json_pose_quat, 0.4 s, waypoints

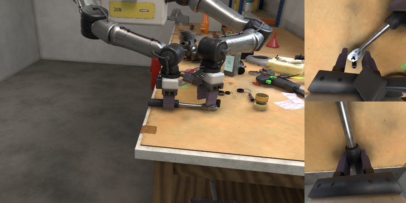R 490 207 18, 0 -1 -100, 100 7 0, 30. L 493 338 47, 0 0 -100, -84 -54 0, 40. Camera 1399 242 446, -90 -9 -42, -12 99 3
{"right": {"position": [0.490, 0.207, 0.018], "rotation": [0.002, 0.681, 0.732, -0.001], "gripper": 0.030}, "left": {"position": [0.493, 0.338, 0.047], "rotation": [0.001, -0.879, 0.477, 0.001], "gripper": 0.040}}

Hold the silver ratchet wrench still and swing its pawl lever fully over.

{"right": {"position": [0.490, 0.206, 0.018], "rotation": [0.003, 0.682, 0.731, 0.000], "gripper": 0.063}, "left": {"position": [0.493, 0.338, 0.051], "gripper": 0.080}}
